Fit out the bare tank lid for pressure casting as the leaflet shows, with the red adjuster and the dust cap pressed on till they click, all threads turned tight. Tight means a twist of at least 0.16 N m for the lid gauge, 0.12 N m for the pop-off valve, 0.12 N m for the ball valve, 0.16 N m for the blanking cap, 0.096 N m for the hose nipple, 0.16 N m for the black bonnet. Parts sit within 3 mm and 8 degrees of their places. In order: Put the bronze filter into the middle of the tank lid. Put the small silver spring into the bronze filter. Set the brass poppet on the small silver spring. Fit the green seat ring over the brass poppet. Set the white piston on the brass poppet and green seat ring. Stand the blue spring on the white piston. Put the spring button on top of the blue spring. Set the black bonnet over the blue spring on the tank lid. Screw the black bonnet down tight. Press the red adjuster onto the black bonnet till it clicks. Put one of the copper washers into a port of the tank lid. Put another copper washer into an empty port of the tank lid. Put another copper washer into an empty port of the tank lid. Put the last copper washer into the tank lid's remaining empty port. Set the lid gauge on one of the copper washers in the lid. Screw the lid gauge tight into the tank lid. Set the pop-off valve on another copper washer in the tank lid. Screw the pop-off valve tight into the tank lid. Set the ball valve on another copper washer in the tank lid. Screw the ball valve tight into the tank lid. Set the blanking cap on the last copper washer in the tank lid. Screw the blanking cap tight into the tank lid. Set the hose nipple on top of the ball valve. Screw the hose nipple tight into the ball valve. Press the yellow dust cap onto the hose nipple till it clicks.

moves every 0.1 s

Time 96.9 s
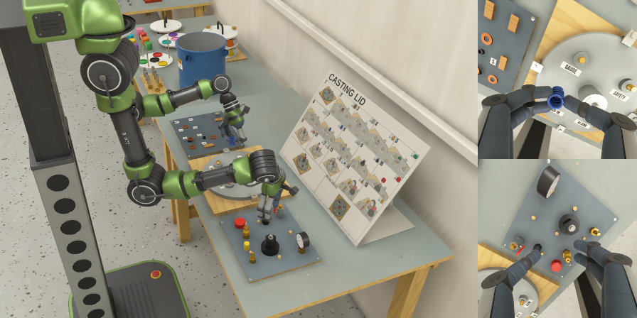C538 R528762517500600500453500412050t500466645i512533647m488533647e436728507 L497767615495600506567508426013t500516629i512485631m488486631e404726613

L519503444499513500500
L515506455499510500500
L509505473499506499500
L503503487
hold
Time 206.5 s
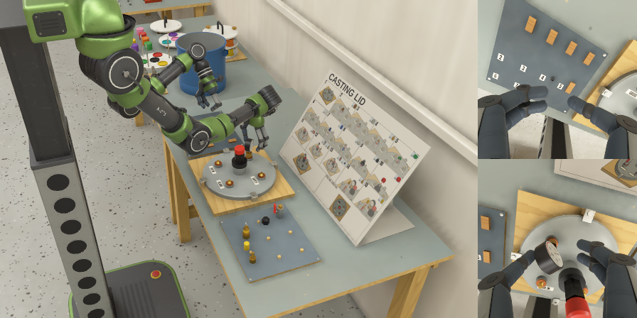C538 R517768618500600500566500425063t500458646i512538647m488538646e465710546 L471760667500600500569500428026t500522629i512479631m488479631e397727623

R524499490
R519499482t500502499
R513499476t500503500
R504499473
R496500473t500504500
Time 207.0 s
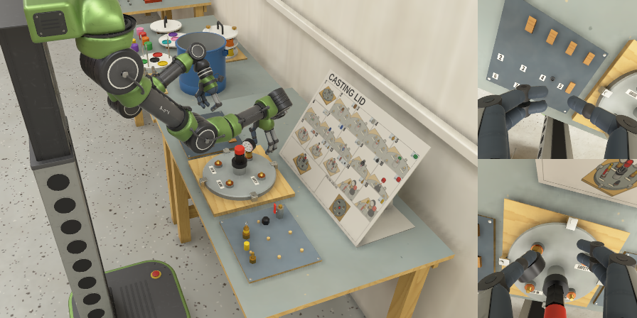C538 R525768612500600500566500425062t500459645i512538647m488538646e469709544 L471760667500600500569500428026t500522629i512479631m488479631e397727623

R487500476
R480500480
R475500488
R472500497
R474500507t500498500
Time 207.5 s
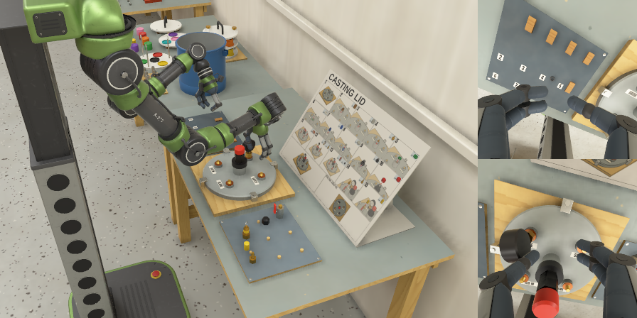C538 R518768605500600500566500425057t500464645i512538647m488538646e461715538 L471760667500600500569500428026t500522629i512479631m488479631e397727623

R478500515t500497501
R485500522
R493500525t500497501
R502499525t500497500
R510499523
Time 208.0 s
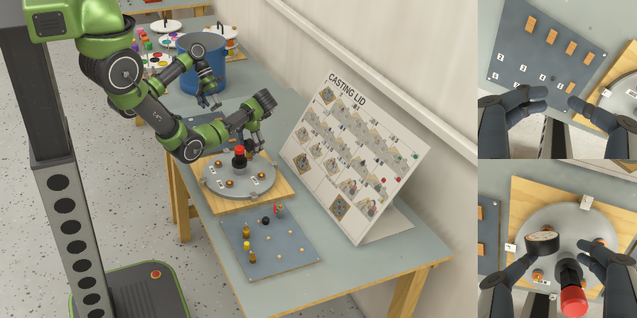C538 R512768613500600500566499425060t500461646i512538647m488538646e460715542 L471760667500600500569500428026t500522629i512479631m488479631e397727623

R518499517
R523499510
R526499501
R524499492t500501500
R520499484
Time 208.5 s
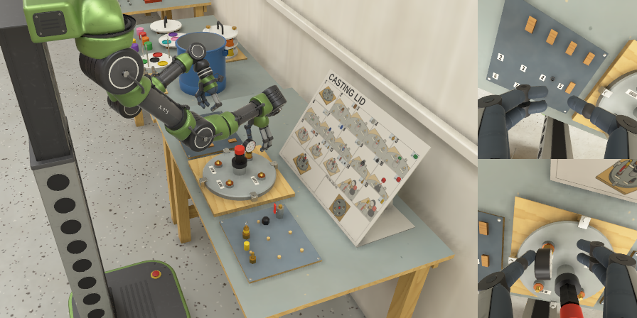C538 R521768618500600500566500425063t500458646i512538647m488538646e468708547 L471760667500600500569500428026t500522629i512479631m488479631e397727623

R515499478t500502500
R506499477t500503500
R498499479
R492500482t500505499
R489500486
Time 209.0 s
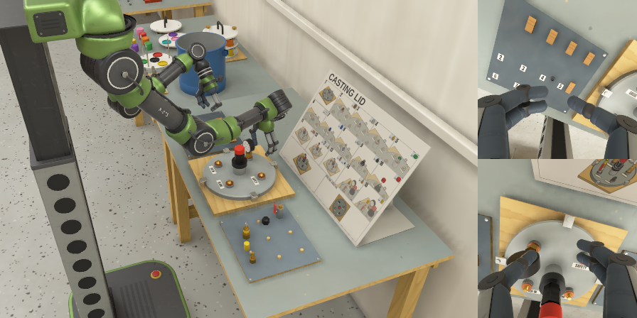C538 R525768610501600500566500425061t500460646i512538647m488538646e468710543 L471760667500600500569500428026t500522629i512479631m488479631e397727623

R490501490
Rt500502500
hold
Rt500501500
hold
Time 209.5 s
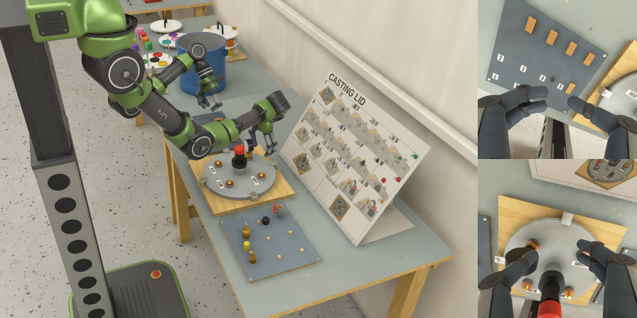C538 R524768609501600501564500423059t500462645i512538647m488538646e466712541 L471761667500600500569500428026t500522629i512479631m488479631e397727623

Rt500501500
hold
hold
R496500498
R499497501t500500501
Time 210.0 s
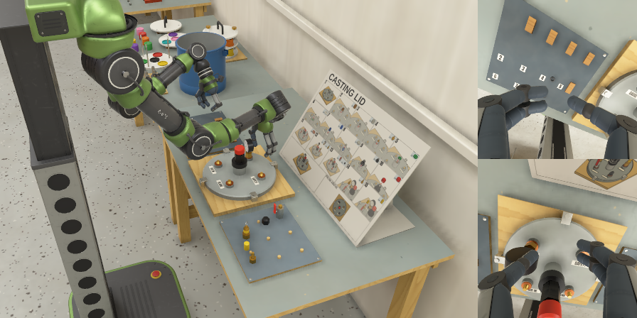C538 R524768609501600500564500423059t500462645i512538647m488538646e466712541 L471761667500600500569500428026t500522629i512479631m488479631e397727623

R499487501
R499476498500498501500
R496471485500505500500t500498500
R493473469500512500500t500505500i500496500m500496501
R491483452500518500500t500512499i500488500m500488500
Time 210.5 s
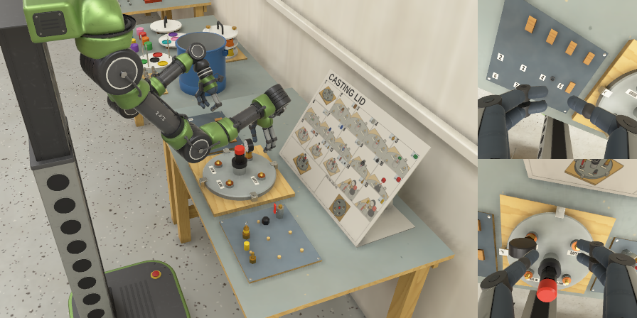C538 R523759604501600500559500419055t500464646i512536647m488536647e465713539 L471760667500600500569500428026t500522629i512479631m488479631e397727623

R489492442500521500500t500512499i500488500m500488500
R488500436500523501500t500506500i500493500m500494500
R487503435500524501500t500503500i500495500m500495500
R487506435500524500500t500505499i500496499m500496499
R487507436500523500500t500502500i500497500m500497500
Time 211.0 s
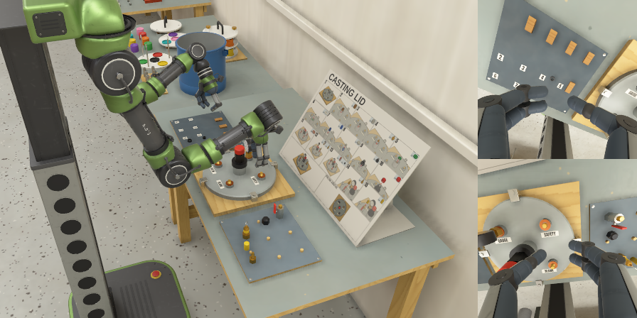C538 R519759577500600501529500404032t500476645i512525646m488525646e451723523 L471760667500600500569500428026t500522629i512479631m488479631e397727623

R488509436499523500500t500507498i500495499m500495499
R488510437499523500500t500499500i500499500m500500501
R488511437499524500500
R487512437500524500500m500501500
R488513437500524500500t500498501
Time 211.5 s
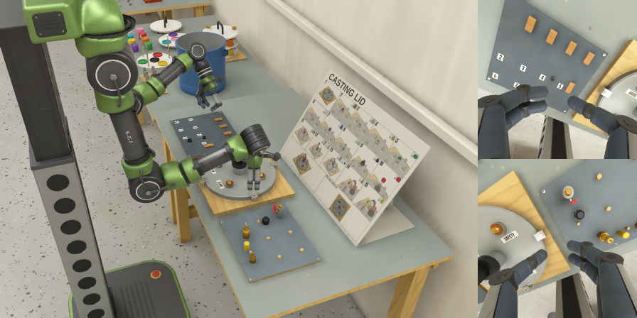C538 R514764551500600501494501400031t500476645i512523646m488524647e434728511 L471760667500600500569500428026t500522629i512479631m488479631e397727623

R487514437499523500500
R488515438499523500500i500501500
R488516440499523500500
R490517447499520500500
R492516458499517500500
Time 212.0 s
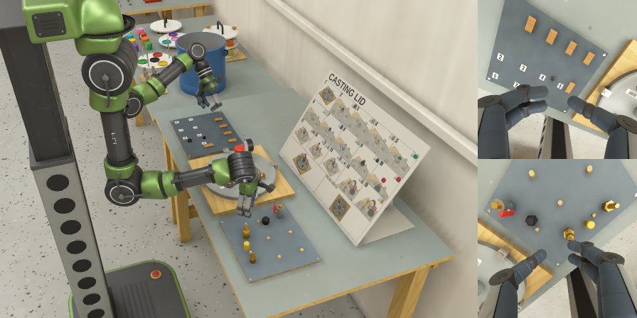C538 R510770526500600501463500407032t500475646i512524646m488523646e419728508 L471760667500600500569500428026t500522629i512479631m488479631e397727623

R494511474
R496506487499505500500
hold
hold
hold
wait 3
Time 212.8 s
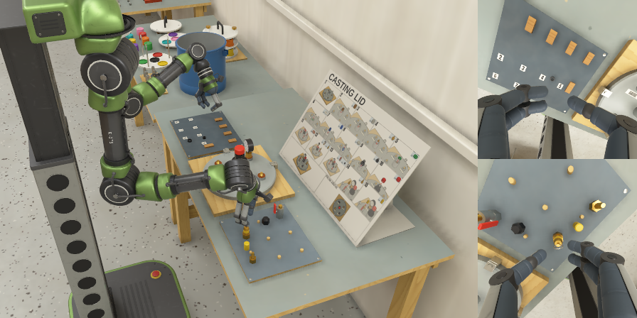C538 R509773521500600500457500410032t500475646i512524646m488523646e416728508 L471760667500600500569500428026t500522629i512479631m488479631e397727623

R499500501
hold
hold
hold
R499508499
R499518499
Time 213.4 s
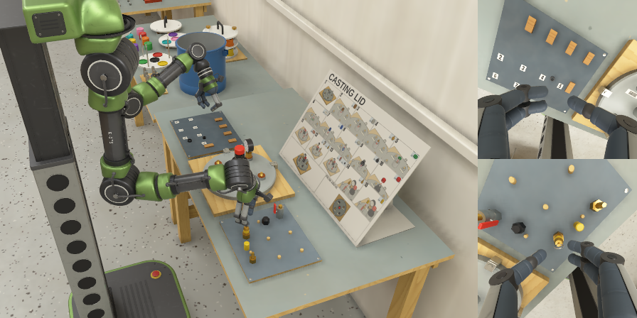C538 R510773522500600500457500410032t500475646i512524646m488523646e416728508 L471760667500600500569500428026t500522629i512479631m488479631e397727623

R499526499
R499528499
R499525500
R499519500
R499511500
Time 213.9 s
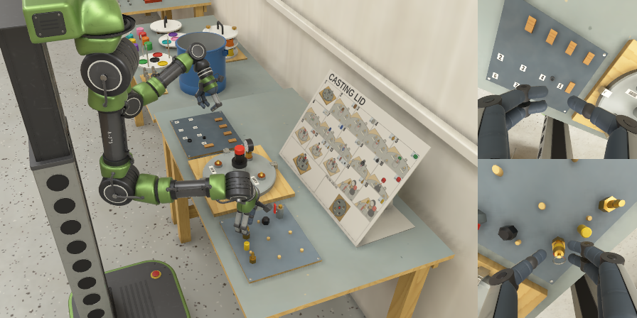C538 R510784522500600500457499410032t500475646i512524646m488523646e416728508 L471760667500600500569500428026t500522629i512479631m488479631e397727623

hold
hold
R499500499
Rt500505500i500496500m500496500
hold
Rt500505500i500496500m500496500
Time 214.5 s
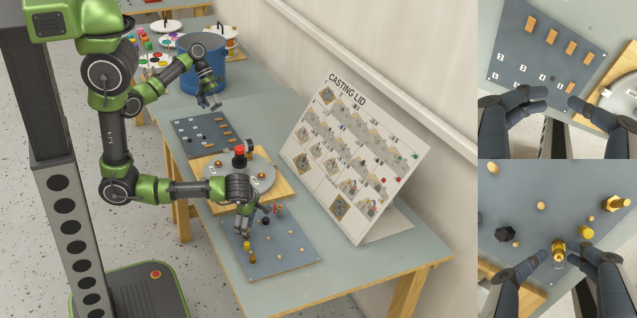C538 R509785521500600500457500410027t500478646i512521646m488521646e416728508 L471760667500600500569500428026t500522629i512479631m488479631e397727623

Rt500506500i500496500m500496500
Rt500505500i500496500m500496500
Rt500506500i500496500m500496500
Rt500506500i500496500m500496500
Rt500506500i500496500m500496500
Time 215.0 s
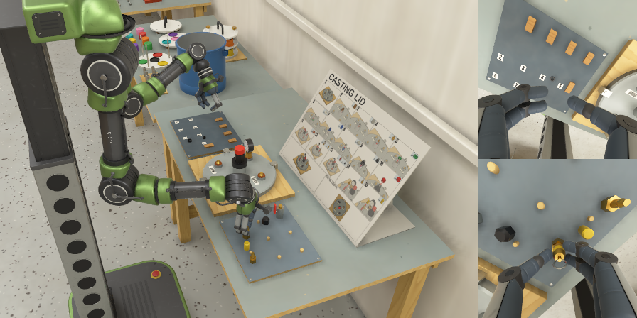C538 R509785521500600500457500410014t500486646i512516646m488516646e416728508 L471760667500600500569500428026t500522629i512479631m488479631e397727623

Rt500500499i500496500m500496500
Rt500502499i500500501m500499500
Rt500508497i500496499m500496499
Rt500514495i500493497m500493497
Rt500516493i500489495m500489495
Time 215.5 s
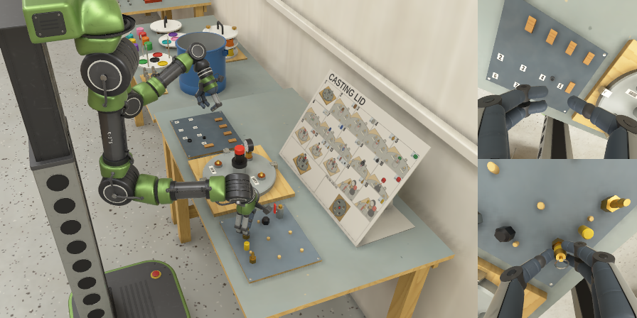C538 R509785521500600500457500410010t500488645i512515647m488515647e416728508 L471760667500600500569500428026t500522629i512479631m488479631e397727623

Rm500488495
Ri500488495
Rm500488495
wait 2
R499493500
R500486502
R502476511500497499500
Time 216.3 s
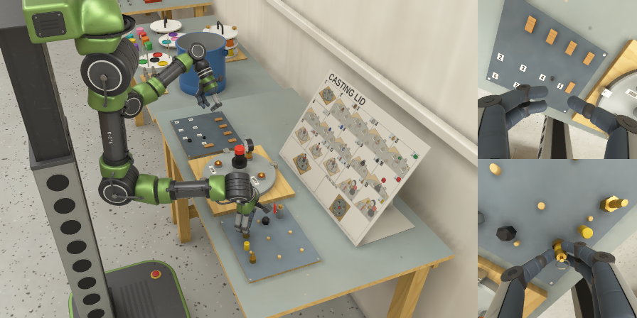C538 R509784522500600500457500410008t500489645i512514646m488514646e415728508 L471760667500600500569500428026t500522629i512479631m488479631e397727623

R504469523500494500500
R508467539500492500500
R511470551501491500500
R513476560501490500500
R514481564501489500500
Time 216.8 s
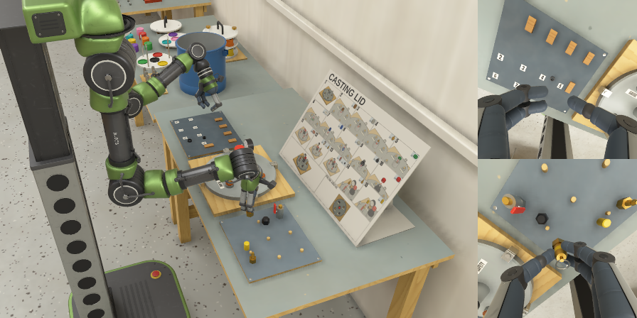C538 R513772538500600500467500406008t500489645i512514646m488514646e422728508 L471760667500600500569500428026t500522629i512479631m488479631e397727623

R514485567500489500500
R514489567500489500500
R514491568501489500500
R514494568501489500500
R514497568501489500500
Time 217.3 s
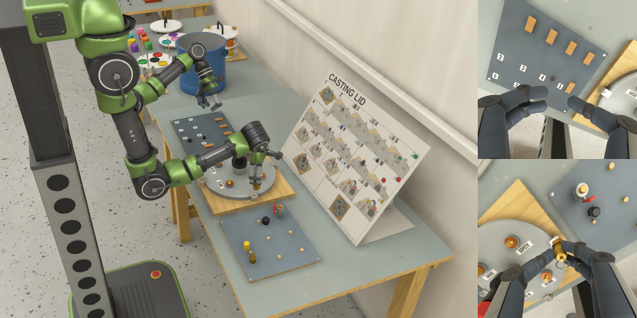C538 R519767566500600499483499402008t500489645i512514646m488514646e438727514 L471760667500600500569500428026t500522629i512479631m488479631e397727623

R514500565501490500500
R512505557501491500500
R509509545501493500500
R505508527501495499500
R502504512
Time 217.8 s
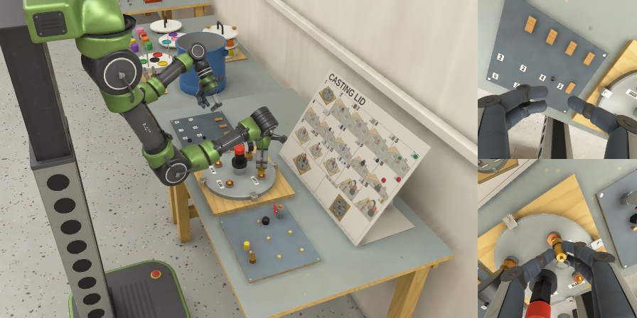C538 R523770589500600499495499400008t500489645i512514646m488514646e450723525 L471760667500600500569500428026t500522629i512479631m488479631e397727623

hold
hold
hold
Rt500513495i500488495m500487495
hold
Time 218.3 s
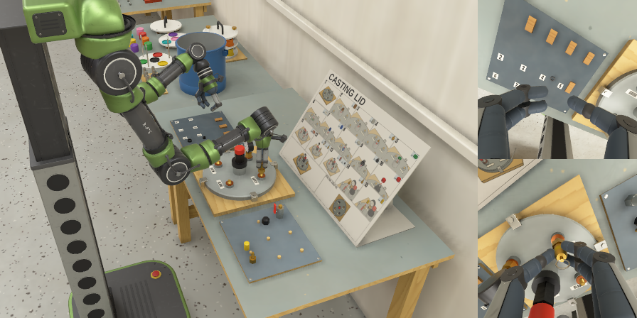C538 R524770590500600500496500400008t500489645i512514646m488514646e450723525 L471760667500600500569500428026t500522629i512479631m488479631e397727623

hold
hold
hold
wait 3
R499501499
R499504500
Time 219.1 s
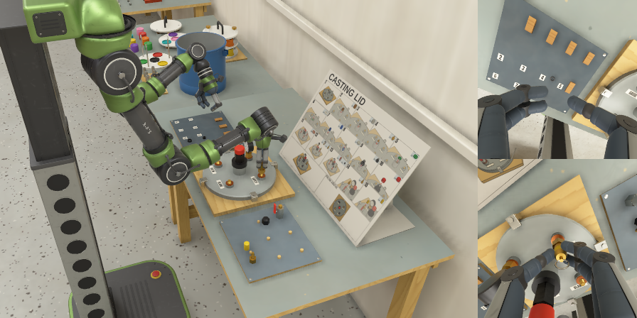C538 R524771590500600500496500400008t500489645i512514646m488514646e450723525 L471760667500600500569500428026t500522629i512479631m488479631e397727623

R499507500
R499508500
hold
hold
hold
hold
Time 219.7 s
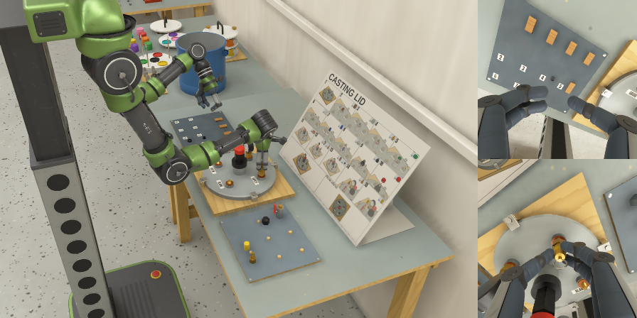C538 R524773590500600500496500400008t500488646i512513646m488513646e450723525 L471760667500600500569500428026t500522629i512479631m488479631e397727623

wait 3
R499500498t500507497i500495498m500495498
Rt500499500i500499500m500499500
Rt500498500i500502500m500501500
Rt500498500i500503500m500503500
Rt500497500i500504500m500504500
Rt500491499i500509500m500509500
Rt500489499
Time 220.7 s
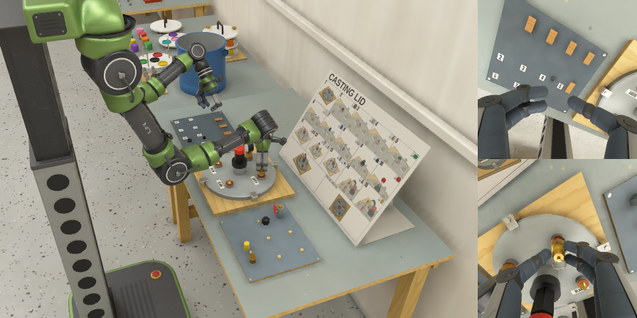C538 R524773590500600500496500400022t500480646i512519646m488519646e450723525 L471760667500600500569500428026t500522629i512479631m488479631e397727623

Rt500493499i500505500
Rt500498500
hold
R499504499
R499513499
R504517498
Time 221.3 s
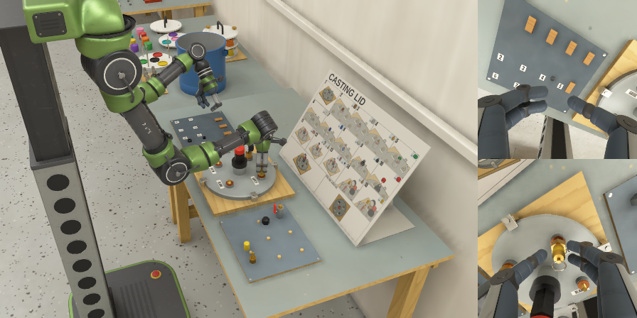C538 R524775590500600500496500400030t500476646i512522646m488523646e450723525 L471760667500600500569500428026t500522629i512479631m488479631e397727623

R514514496
R522507499
R526503505
R512500509
R486499508500500500500
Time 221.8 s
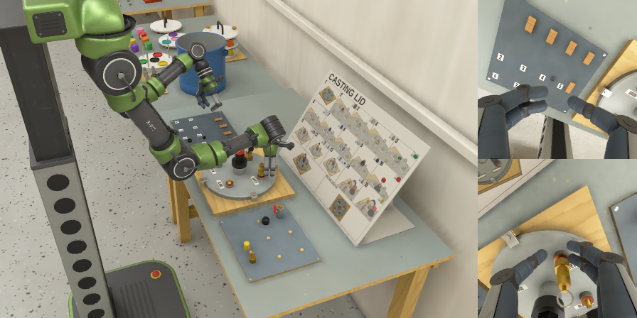C538 R531779591500600500496500400030t500476646i512522646m488523646e456720528 L471760667500600500569500428026t500522629i512479631m488479631e397727623

R462499505
R449500503
R456500496m500494500
R477500482m500496500
R503499476
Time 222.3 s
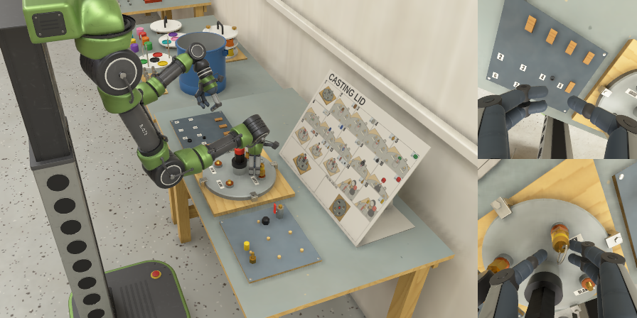C538 R517778591501600500496500400031t500476646i512524646m488523647e445725523 L471760667500600500569500428026t500522629i512479631m488479631e397727623

R521500480i500499500
R530500489
R532500494
R532500502
R529500514t500508498
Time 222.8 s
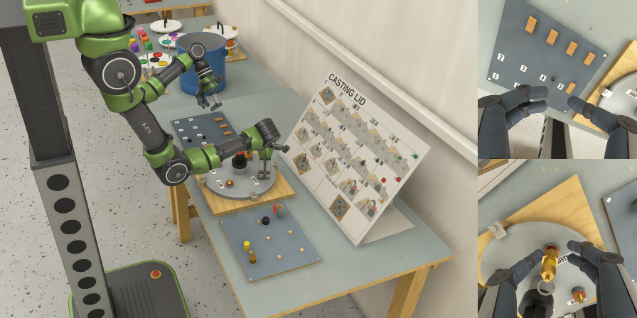C538 R527779586500600500496500400034t500472646i512523646m488523647e452723524 L471761667500600500569500428026t500522629i512479631m488479631e397727623

R511499522
R485498519t500501500
R462499511
R449499505
R457499496
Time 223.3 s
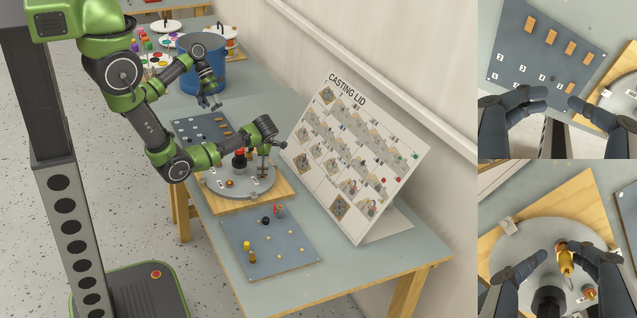C538 R523779592501600500496500400033t500476646i512526647m488526647e450723526 L471760667500600500569500428026t500522629i512479631m488479631e397727623

R478500482
R503500475i500495499
R520500479i500498500
R529500488
R532499494
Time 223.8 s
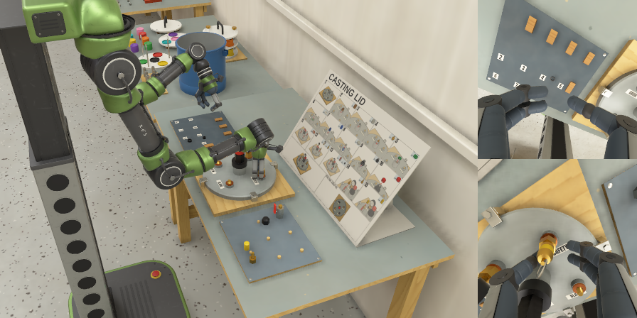C538 R521779586500600500496500400034t500472646i512523647m488523647e447724523 L471760667500600500569500428026t500522629i512479631m488479631e397727623

R533500502
R530500515t500508498
R512499522
R486498519t500502500
R462499510t500499500
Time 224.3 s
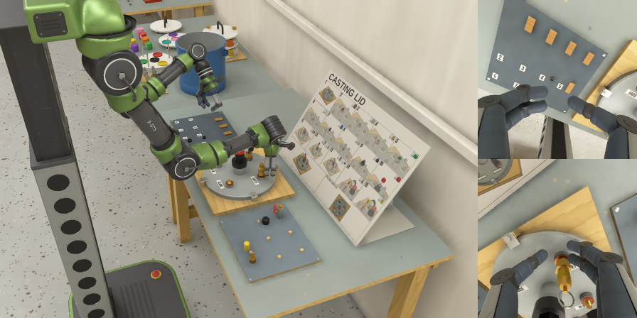C538 R530779592500600500496500400029t500477645i512523647m488523647e456721528 L471760667500600500569500428026t500522629i512479631m488479631e397727623

R449500505
R456500496t500499500
R477500482
R503499475i500495499
R521500479i500499500
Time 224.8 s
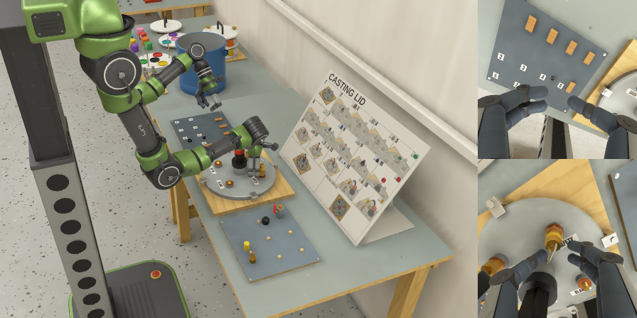C538 R517779588501600500496500400030t500476645i512523647m488523647e445725522 L471760667500600500569500428026t500522629i512479631m488479631e397727623

R529500489
R532500495
R533500502
R529500514t500508499
R512499521t500506499
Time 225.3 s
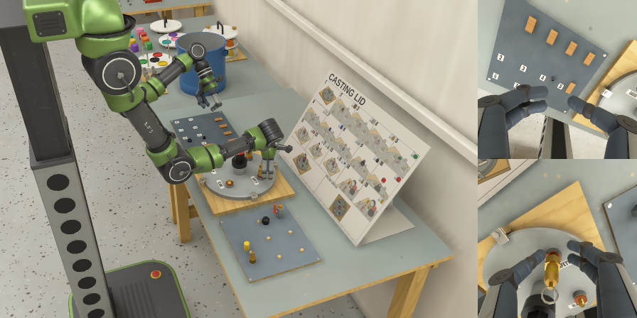C538 R530779588500600500496500400031t500475646i512523647m488523647e454722526 L471760667500600500569500428026t500522629i512479631m488479631e397727623

R485498519t500502500
R462499511t500499500
R449499505
R457499496t500499500
R478500482i500497499
